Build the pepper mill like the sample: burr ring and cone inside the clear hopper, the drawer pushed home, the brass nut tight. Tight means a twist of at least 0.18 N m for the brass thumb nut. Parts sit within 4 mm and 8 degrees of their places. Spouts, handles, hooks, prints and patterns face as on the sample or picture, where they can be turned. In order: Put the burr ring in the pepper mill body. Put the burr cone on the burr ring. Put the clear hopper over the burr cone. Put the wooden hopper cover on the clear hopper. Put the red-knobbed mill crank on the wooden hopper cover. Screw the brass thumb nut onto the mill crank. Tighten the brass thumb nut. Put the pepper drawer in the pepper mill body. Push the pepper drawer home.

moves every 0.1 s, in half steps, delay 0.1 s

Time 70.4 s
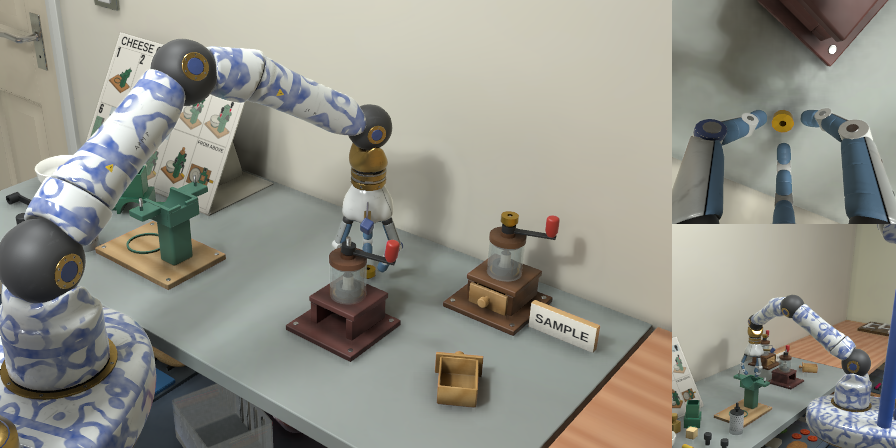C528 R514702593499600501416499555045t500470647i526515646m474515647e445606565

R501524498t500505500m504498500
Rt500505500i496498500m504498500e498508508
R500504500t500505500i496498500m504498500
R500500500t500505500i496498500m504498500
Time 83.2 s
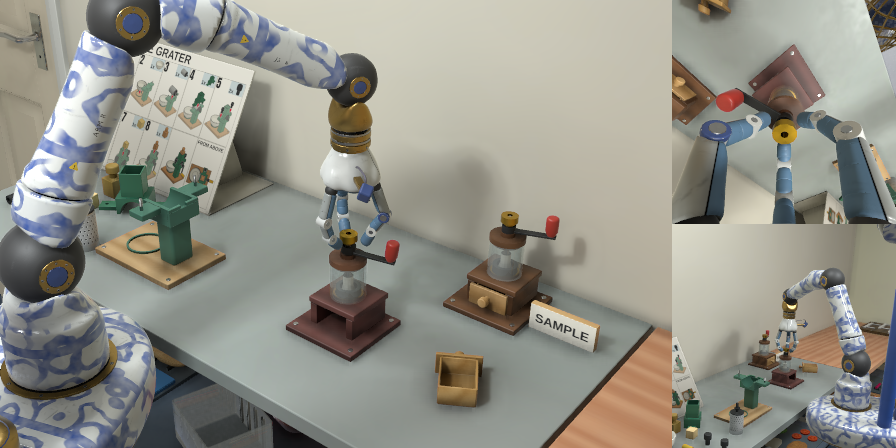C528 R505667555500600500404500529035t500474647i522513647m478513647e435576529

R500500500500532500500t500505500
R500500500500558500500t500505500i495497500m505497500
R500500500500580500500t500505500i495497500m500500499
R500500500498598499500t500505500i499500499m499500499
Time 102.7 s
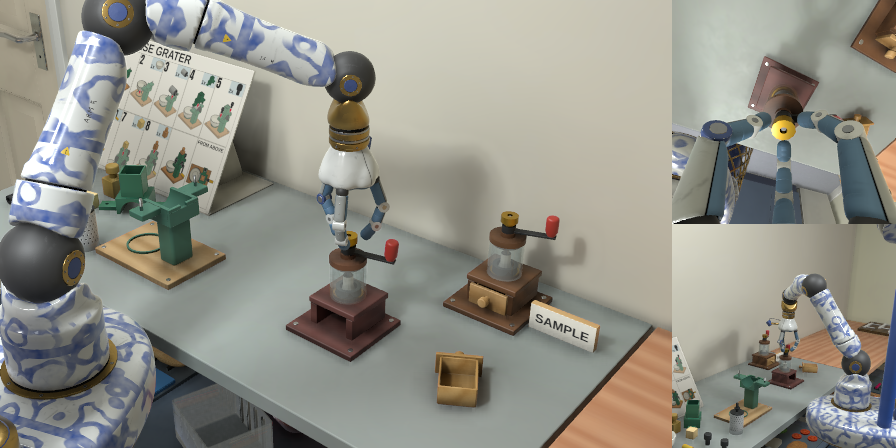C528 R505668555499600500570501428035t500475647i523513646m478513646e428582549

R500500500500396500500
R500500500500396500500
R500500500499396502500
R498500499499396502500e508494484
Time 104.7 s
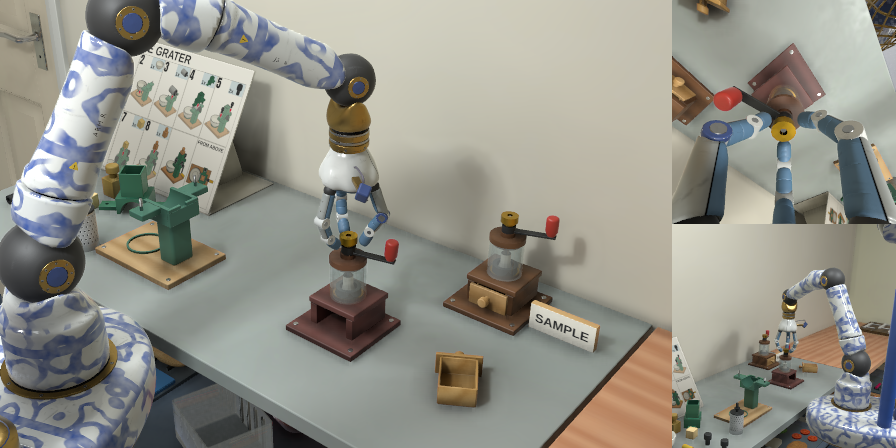C528 R505668555500600500405500530035t500475647i523513646m478513646e435576529

hold
Rt500503500i498499500m502499500
R500498500500504500500t500505500i496498500m504498500
R500498500500510500500t500505500i496498500
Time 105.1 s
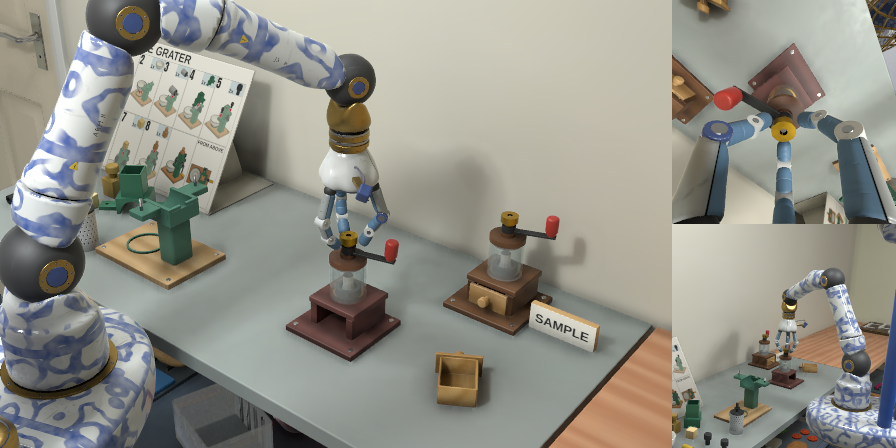C528 R505668555500600500404500529034t500476647i522513646m478513646e435576529

R500500500500530500500t500505500i496498500m504498500
R500500500500556500500t500500499i496498500m504498500
R500500500500580500500t500499500i496497500m504498500
R500500500500596500500t500505498i495497498m504497498
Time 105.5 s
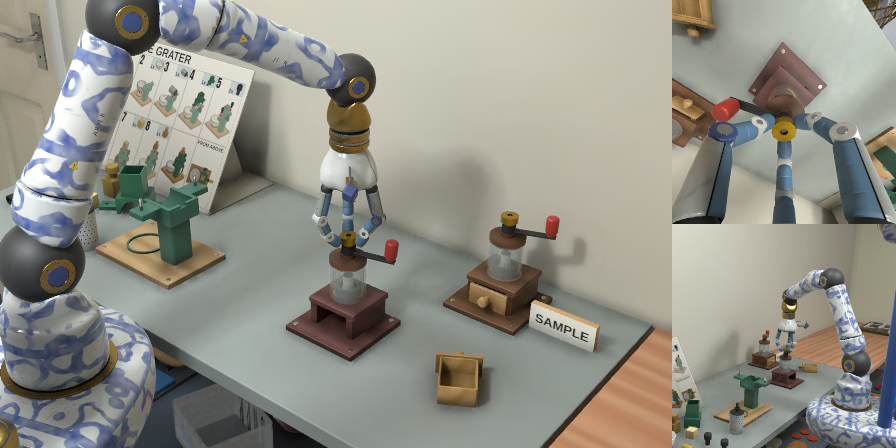C528 R505668555500600500417500556025t500479647i518511647m483511647e434576530

R500500500500602500500t500513495i487492493m513491493
R500500500500604500500t500520491i479488486m521487486
R500498500500606500500t500520490i477487485m522486485
R500498500500606500500e491504522
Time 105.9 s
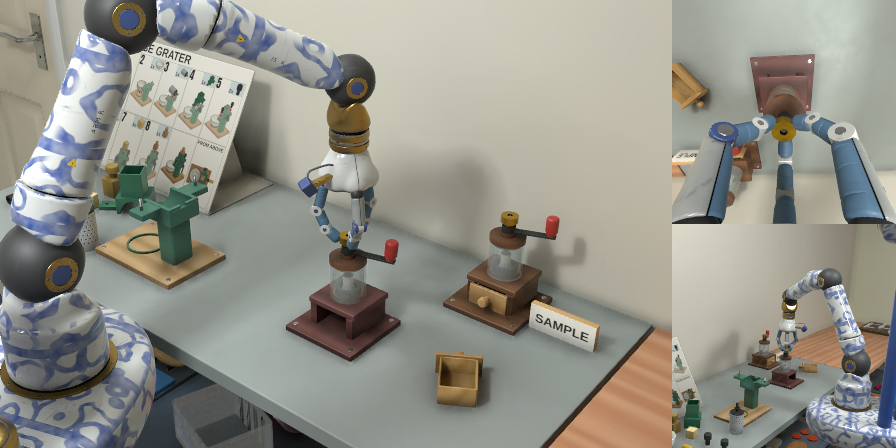C528 R505668555500600501479499598021t500481646i516510646m485511646e433577532

R500498500500606500500
R500496500500604500500m520485486
R500496500500604500500
R500496500500604500500
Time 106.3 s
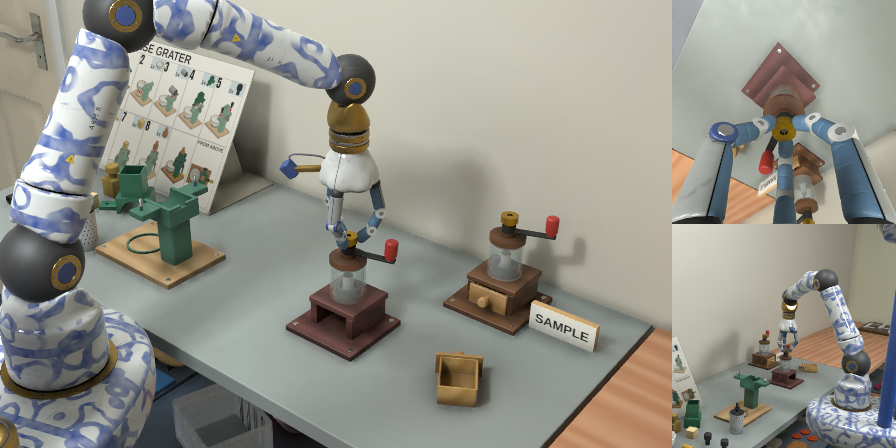C528 R505668555500600501554500584021t500482646i516510646m485511646e432578537

R500496500500606500500
R500496500500604500500
R500496500501604498500
R500496500499604497500
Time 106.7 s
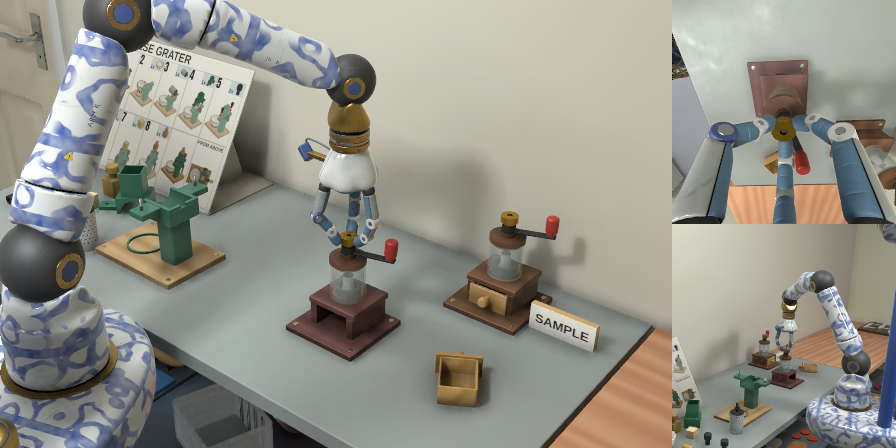C528 R505668555499600501598500522021t500482646i516510646m485511646e430579541

R500494500500606500500e489510530
R500494500500604500500
R500494500501604498500
R500494500501604498500i479487486
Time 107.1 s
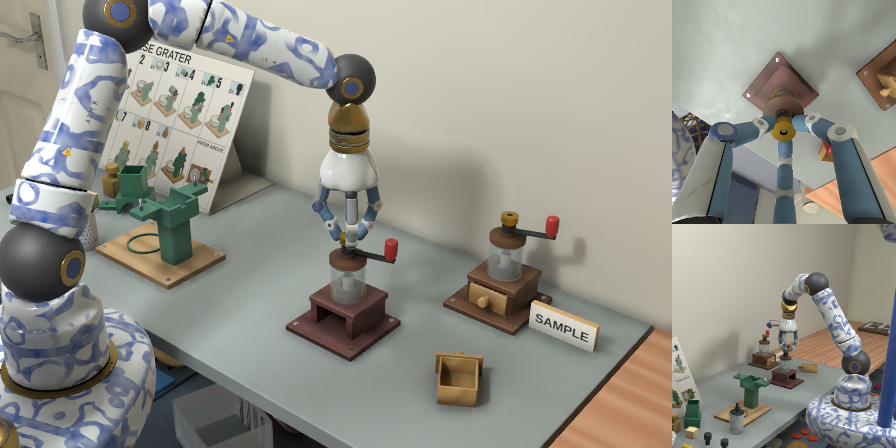C528 R505668555499600501585501447021t500482646i516510646m485511646e428581547

R500494500501604498500
R500494500498606499500
R500492500500606500500
R500492500501604498500e491524536
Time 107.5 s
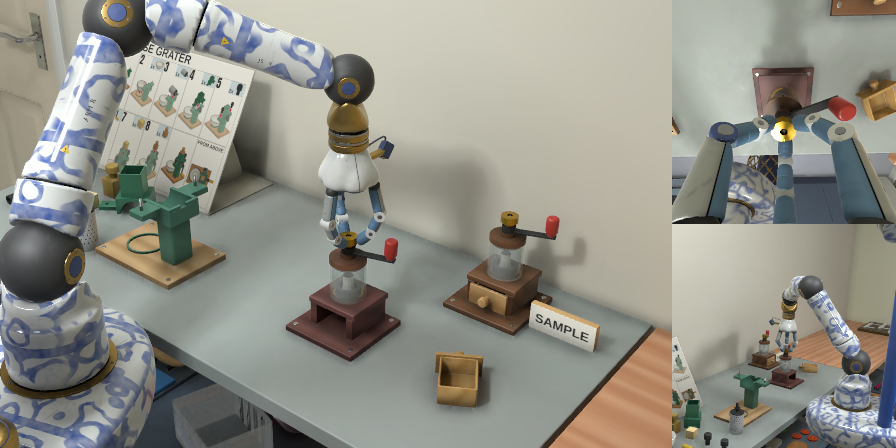C528 R505669555499600500523501403021t500482646i516510646m485511646e427584553

R500492500501604498500
R500492500501604498500
R500492500501602498500
R500492500500602500500
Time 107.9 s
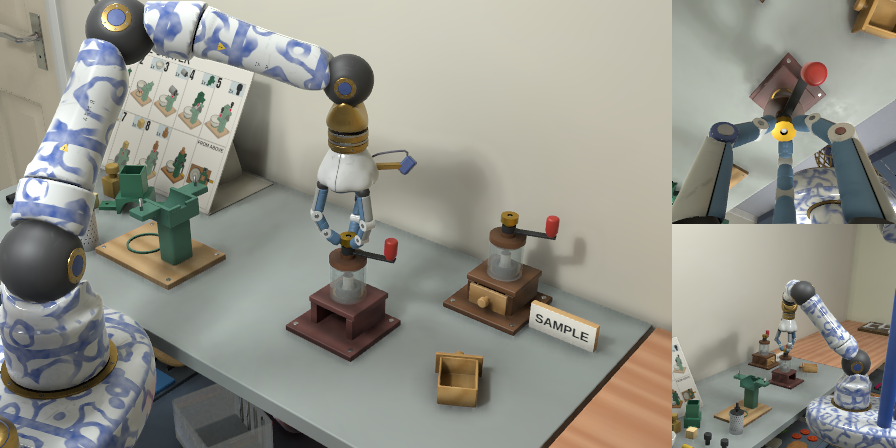C528 R505669555500600501448501415021t500482646i516510646m485511646e425589560

R502492501500588500500
R502492501500570500500
R500490500500540500500e498516517
Re498508508
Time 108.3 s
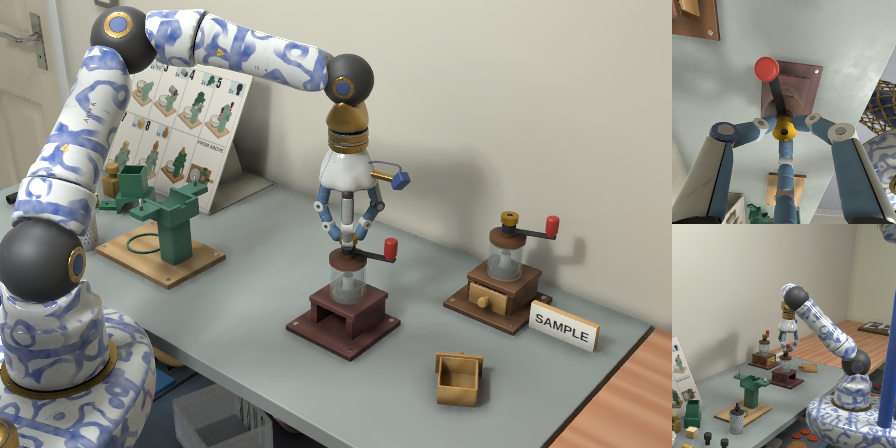C528 R505669555499600501409500458021t500482646i516510646m485512646e425595566

hold
hold
Rt500515493i483490491m515488491
R501490498500490500500t500505498i494496497m505496497
R501492498500468500500t500499500i501500500m499500500
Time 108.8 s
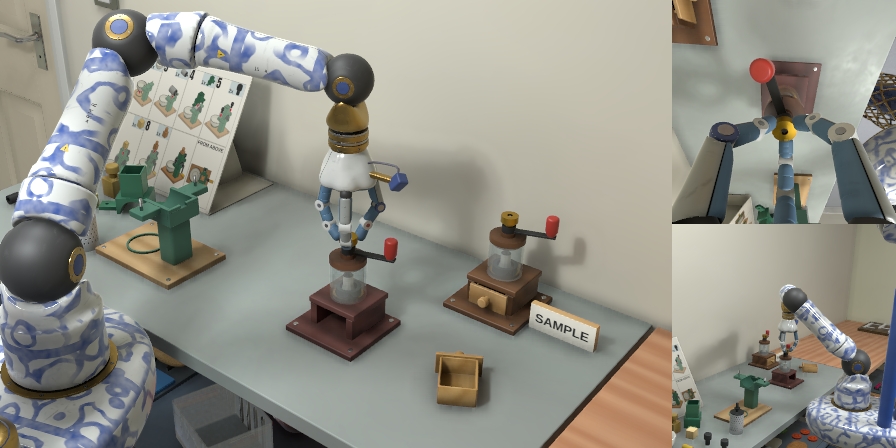C528 R505669555499600501408500461021t500482646i516510646m485512646e425596567

R501492498498442499500t500499500m499500500
R501496498498416499500t500498499i501500499m499500499
R501500498499398502500t500498499i502500499m499501499
R499502497499388502500t500496500i504502500m498502499
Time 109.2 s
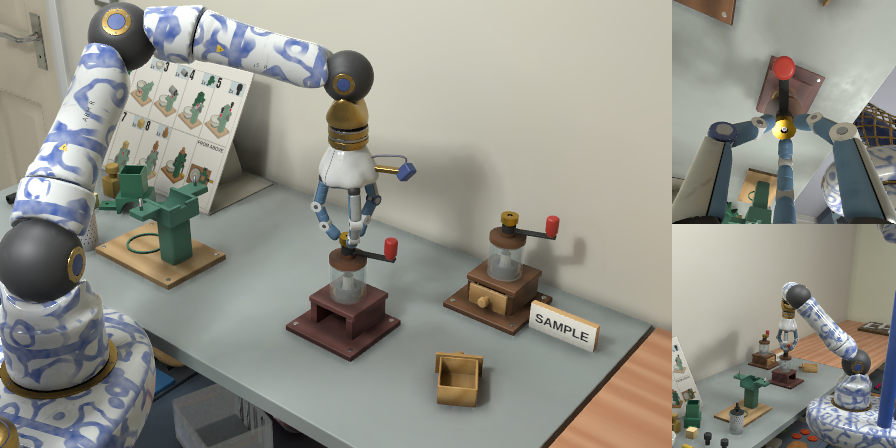C528 R505668555500600500430500428026t500480646i518511646m482512647e425592563

R498500499499388502500t500496500i503502500m499502499
R498500499499390502500t500498500e505476467
R500500500500386500500t500499500i501500500m499500500
R500502500500388500500t500499500m498499501
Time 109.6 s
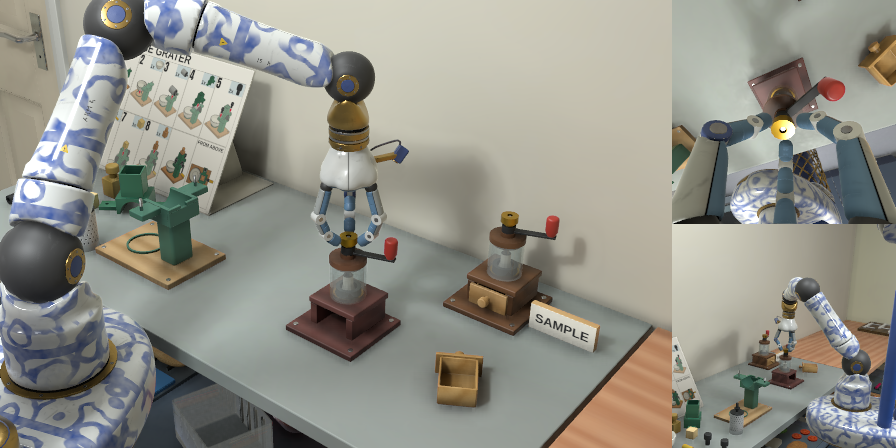C528 R505668555500600500506500400033t500476646i521513646m480514645e426586555

R498500499499388502500
R500500500499388502500t500499501
R500500500500388500500
R500500500500390500500e506490474
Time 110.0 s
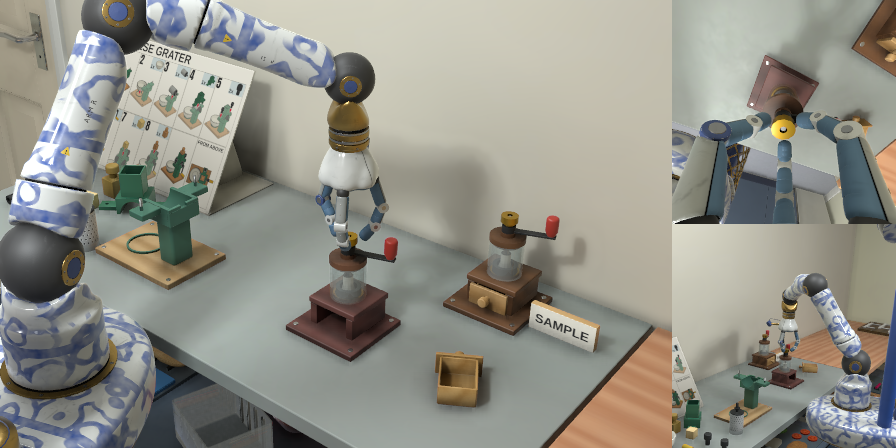C528 R505668555500600500579500438034t500475646i521512646m478514646e428581547

R500500500499388502500
R500500500499386502500
R500500500502388501500
R498500499502388501500
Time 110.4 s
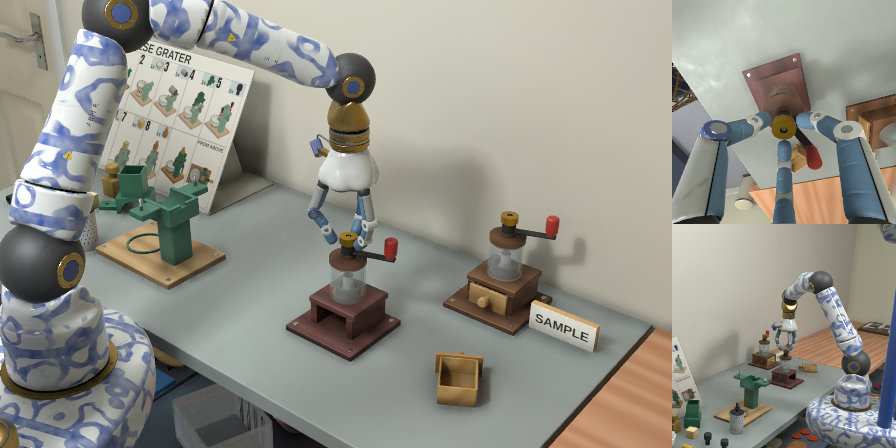C528 R505668555500600500599500516035t500474647i521512646m478513646e430579541

R500500500500388500500
R500500500500388500500
R500500500499390502500e507496490
R500500500499408502500
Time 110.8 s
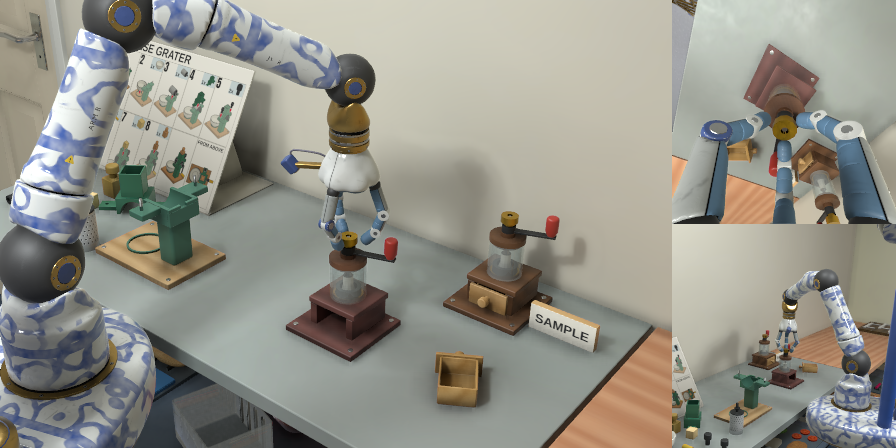C528 R505668555500600501554499584035t500474647i521512646m478513646e432577536

R499500502500428500500
R500500500500458500500
hold
R500500500
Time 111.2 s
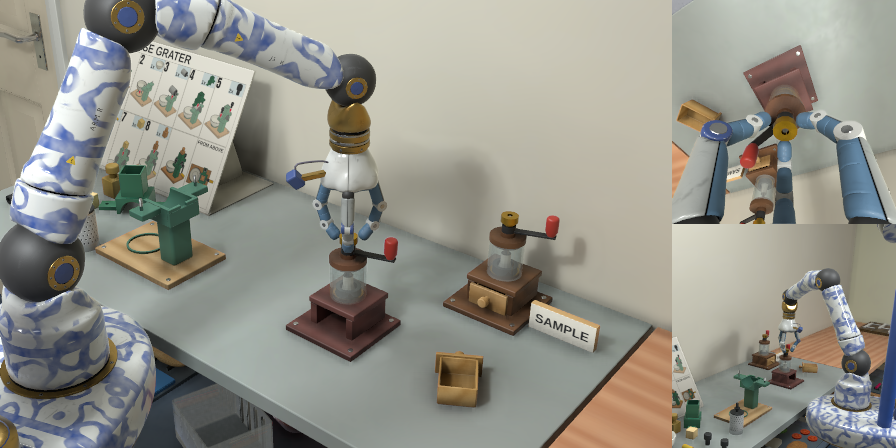C528 R505668555500600500503500600035t500474647i521512646m478513646e433577534

hold
hold
hold
R500500500500502500500t500506499i497498500m503497500
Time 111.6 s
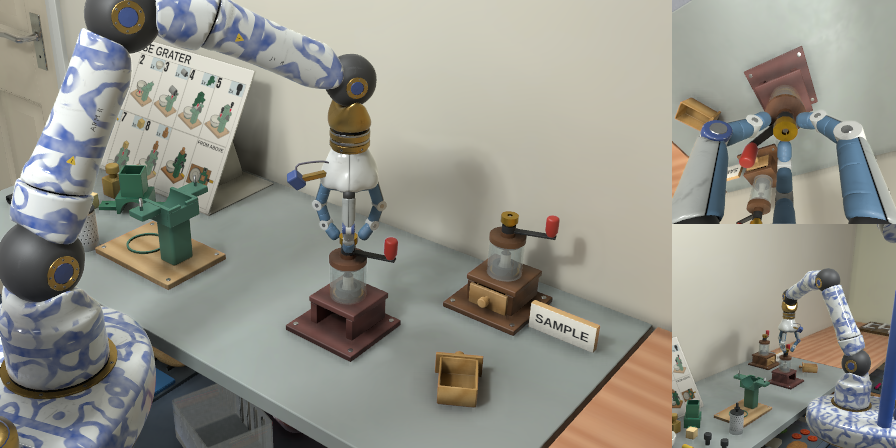C528 R505668555500600500503500600035t500474647i521512646m478513646e433577534

R500500500500508500500
R500500500500532500500t500505500i497498500m504497500
R500500500500556500500t500504500i501500500m504498500
R500498500500580500500t500504500i501501500m504498500
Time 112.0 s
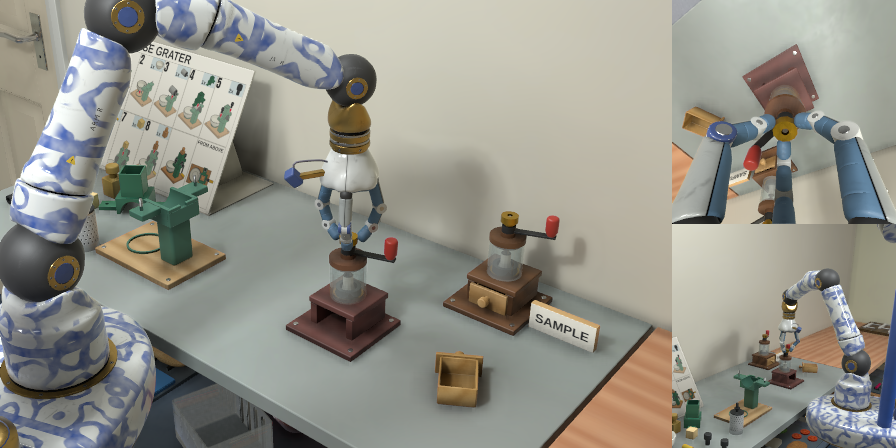C528 R505668555500600500519500598026t500480646i520511646m481511647e433577535

R500498500500596500500t500501500i499500500m501499500
R499500502501600498500t500507497i489494496m509494495
R499500502499602497500t500515492i480489490m518489489
R500498500500602500500t500519489i477487486m522487485
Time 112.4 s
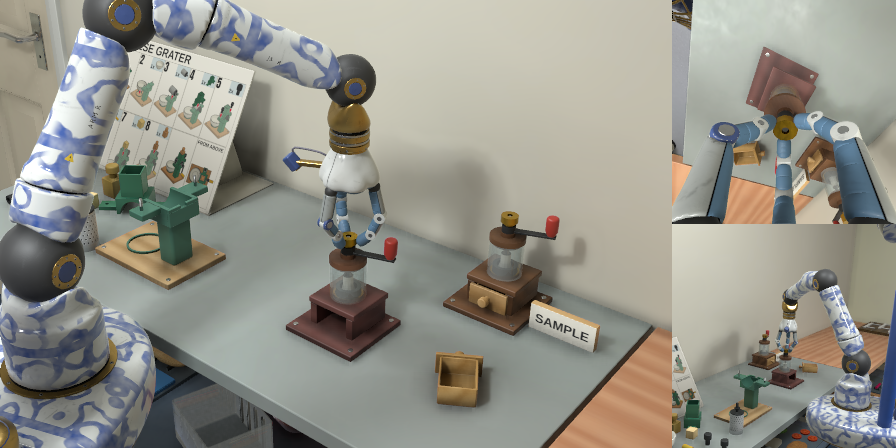C528 R505668555500600501571500570024t500481647i519511646m483510646e431578538

R502498501500604500500m522488487
R502496501500604500500m521489487e490510529
R502496501501602498500
R502496501499602497500
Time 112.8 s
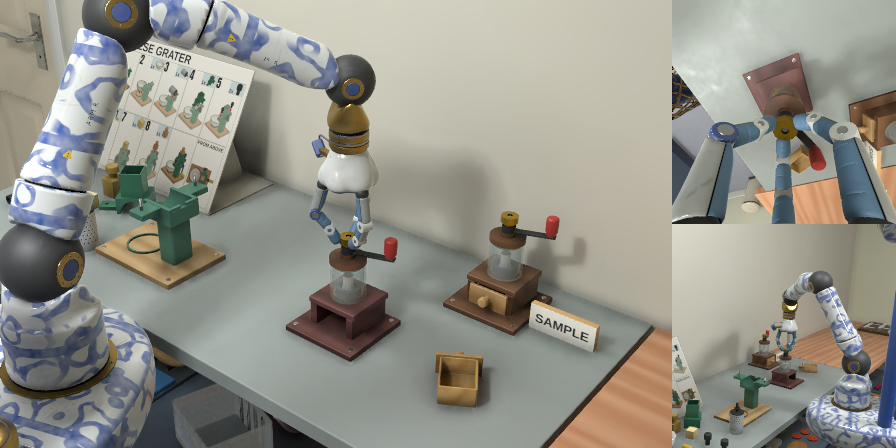C528 R505668555499600501600501501021t500482646i518510646m485508645e430579543

R502496501499602497500
R504496500501602498500
R504494500501604498500
R504494500500604500500
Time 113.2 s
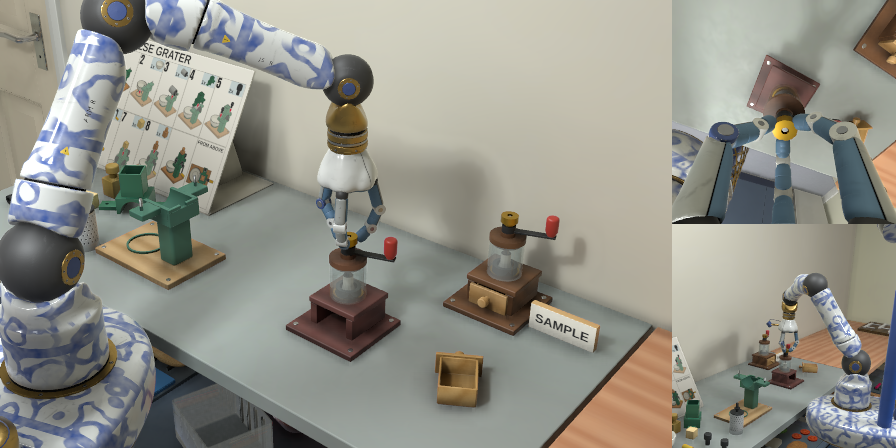C528 R504669555500600501566501425021t500482646i517510645m484508645e428582548

R504494500501604498500i479487487m521491488e493522537
R505494498501602498500
R504494497501602498500
R504494497501602498500
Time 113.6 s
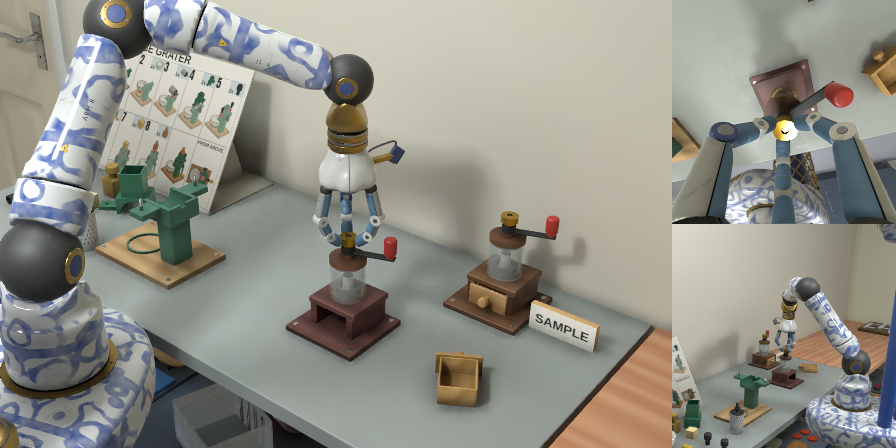C528 R504669555499600501495501400021t500482646i517510645m484508646e426586555

R504492497499602497500
R504492497498602499500
R504492496501600498500e498532535
R503492495501588498500e498530530
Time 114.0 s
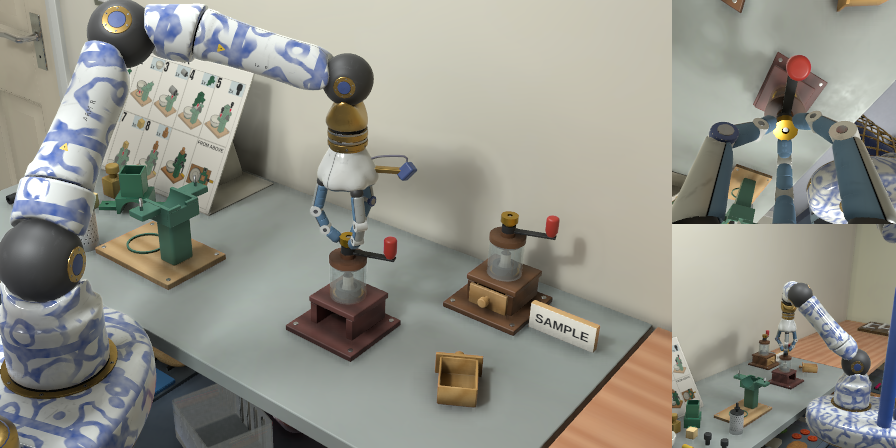C528 R504669556499600500428500431021t500482646i519508646m486511645e425591562

R503494495501572498500i476490486m517484488
R502494496500542500500i476494487m516481487
Rt500517491i476496487m515478487
Ri475498488m514477487
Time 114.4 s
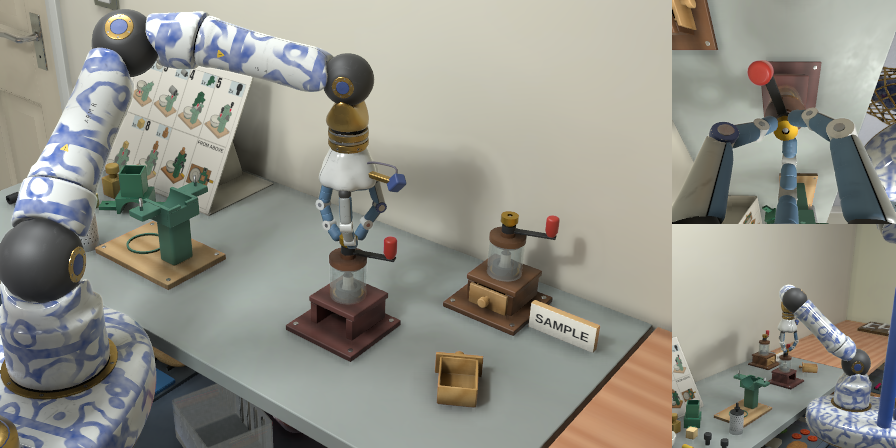C528 R505669555500600501406500466021t500483645i519503645m488515646e425596567

Ri475499488m513475487
Rt500513494i481496491m513483490
Rt500504498i493500497m504494497
R499496497t500499500i501500500m500501500
R499496497t500499500i501501500m499500500
Rt500499500i502501500m499500500
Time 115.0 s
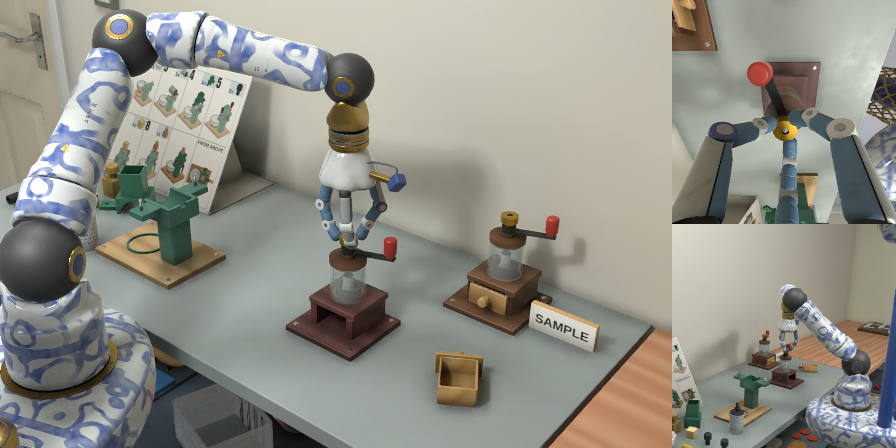C528 R505669555500600501406500466024t500481646i520503645m487517646e425596567

Rt500498500i502502500m499500500
R500498500t500495499i504504500m495501499
Rt500494500i502506501m492499500
Rt500495501i501507501m493498500
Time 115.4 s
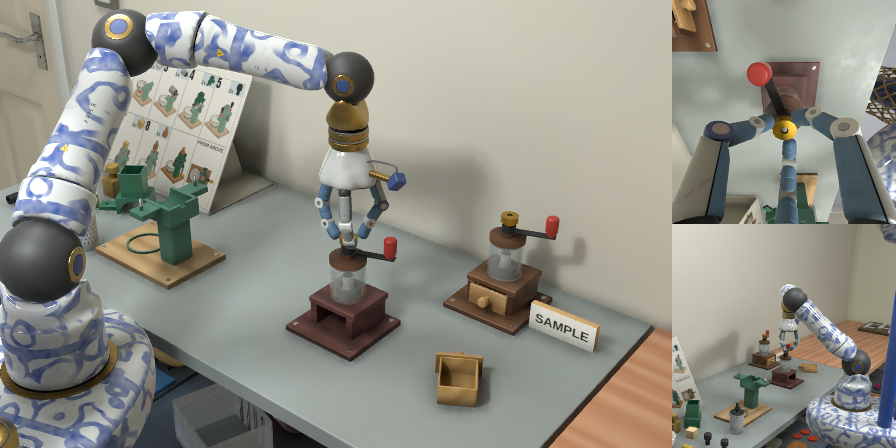C528 R505668555500600501406500467031t500477645i523506645m484517646e425596567

R498500499500496500500m495497501
R498504499500484500500i500503501
R498506499500468500500i500502500
R498504499500452500500
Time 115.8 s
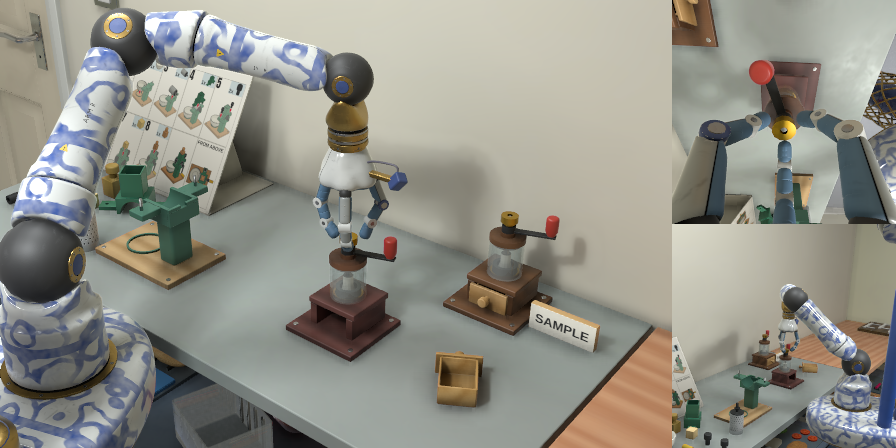C528 R505669555500600501409500459037t500474646i523512647m477514647e425596567

R498500499500438500500i500501500
R500498500497418501500
R501500498497404501500
R501500498500410500500e504478473
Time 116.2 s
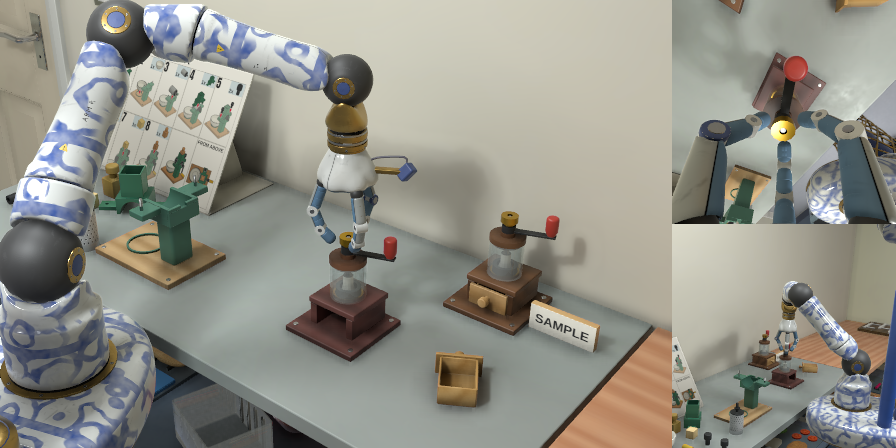C528 R504669555500600500435500424037t500474646i523513646m477514647e425591562

R500500500500430500500
R499500502500460500500
R500498500
hold
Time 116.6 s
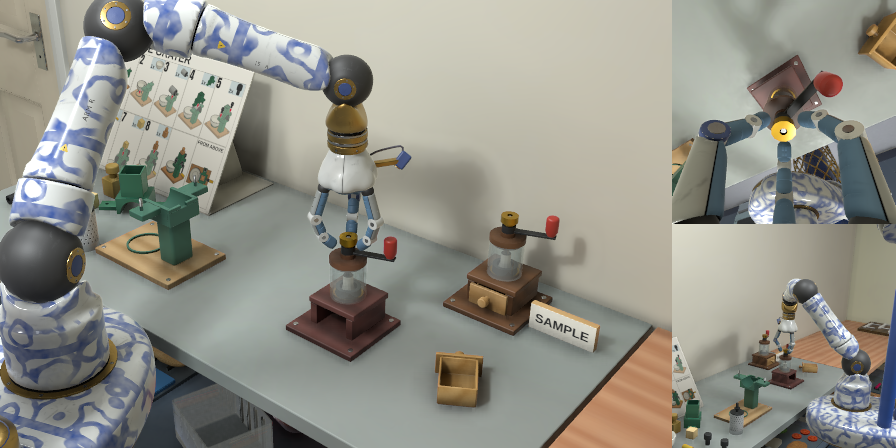C528 R505669555500600501482501402037t500474646i523513647m477514647e425588558

hold
R500500500500504500500t500502500i498499500m502498500
R500500500500506500500t500505500i496498500m504497500
R500500500500514500500i496498500m504497500
